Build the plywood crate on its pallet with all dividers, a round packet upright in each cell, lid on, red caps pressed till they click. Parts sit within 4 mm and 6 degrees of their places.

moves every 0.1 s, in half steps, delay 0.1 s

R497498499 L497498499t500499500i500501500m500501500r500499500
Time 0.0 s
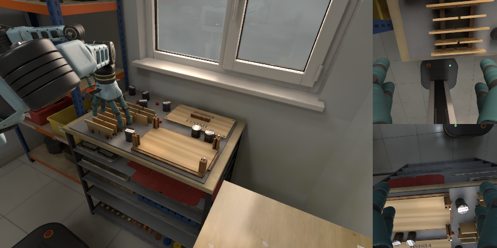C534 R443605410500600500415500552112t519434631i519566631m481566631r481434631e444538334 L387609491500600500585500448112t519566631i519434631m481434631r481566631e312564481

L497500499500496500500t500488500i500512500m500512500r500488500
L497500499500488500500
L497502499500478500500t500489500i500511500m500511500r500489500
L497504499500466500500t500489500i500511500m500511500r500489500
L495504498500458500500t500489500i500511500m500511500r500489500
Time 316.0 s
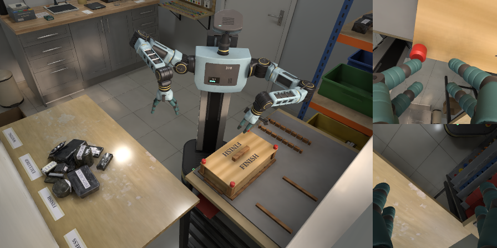C541 R478711520500600500600500495112t519434631i519566631m481566631r481434631e441643585 L586728510475595519447503415033t519525631i519476629m481475631r481524631e665686537

hold
L499520499t500512500i500484505m500487500r500513500
L500512500t500518500i500474504m500482500r500519500
L501502499i500470503m500483500
L504490501i500468502
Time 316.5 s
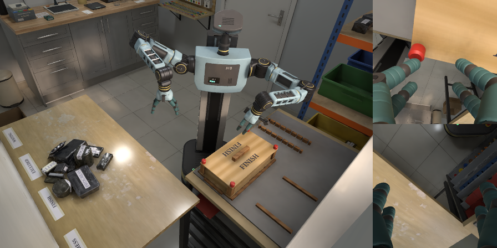C541 R478711520500600500600500495112t519434631i519566631m481566631r481434631e441643585 L585728509475595519447503415052t519540631i519472631m481461631r481539631e664686537

L506470505i500467499
L510446509i500485498
L525428511i500505498
L543428514i500512499
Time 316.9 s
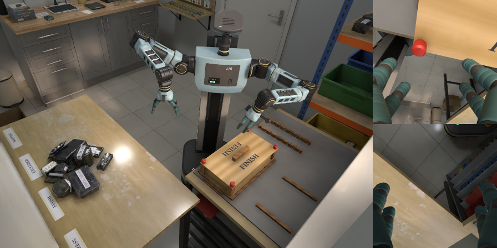C541 R478710520500600500600500495112t519434631i519566631m481566631r481434631e441643586 L586723510473594518447501415083t519543631i519444632m481457631r481543631e665685538

L569434521i500511500
L588446527
L582460528
L564472522i500502500
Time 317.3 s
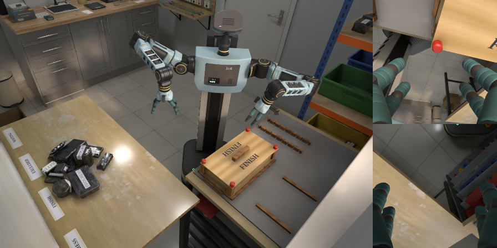C541 R478711519500600500600500495112t519434631i519566631m481566631r481434631e441643586 L598712513472594518447500415071t519543631i519455631m481457631r481543631e671681545

L536484513
hold
hold
hold
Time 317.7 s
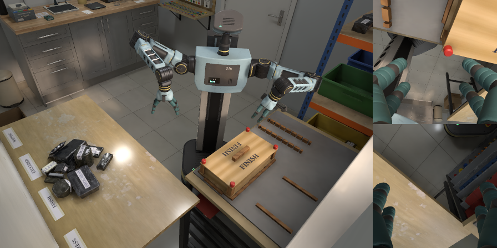C541 R478711520500600500600500495112t519434631i519566631m481566631r481434631e441643585 L604709515472594518447501415070t519543631i519457631m481457631r481543631e676680551

hold
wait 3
L501502501
hold
hold
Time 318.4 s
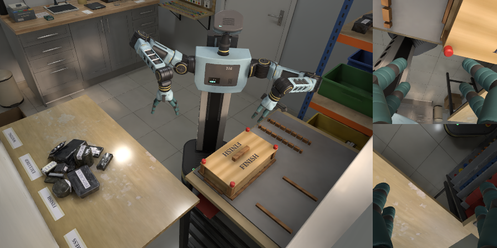C541 R478711520500600500600500495112t519434631i519566631m481566631r481434631e441643585 L604710515472594518447501415070t519543631i519457631m481457631r481543631e676680551

hold
hold
hold
hold
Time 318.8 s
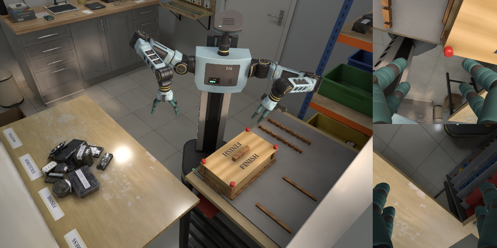C541 R478711520500600500600500495112t519434631i519566631m481566631r481434631e441643585 L604710515472594518447501415070t519543631i519457631m481457631r481543631e676680551

hold
hold
hold
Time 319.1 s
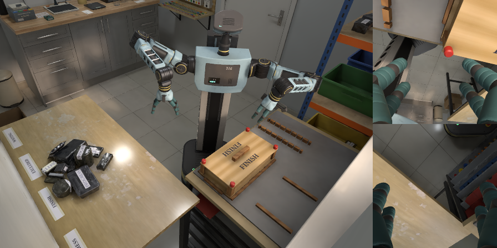C541 R478711520500600500600500495112t519434631i519566631m481566631r481434631e441643585 L604710515472594518447501415070t519543631i519457631m481457631r481543631e676680551

hold
hold
hold
hold
hold
hold
hold
hold
hold
hold
hold
hold
hold
hold
hold
hold
hold
hold
hold
hold
hold
hold
hold
hold
hold
hold
hold
hold
hold
L500498503
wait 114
done
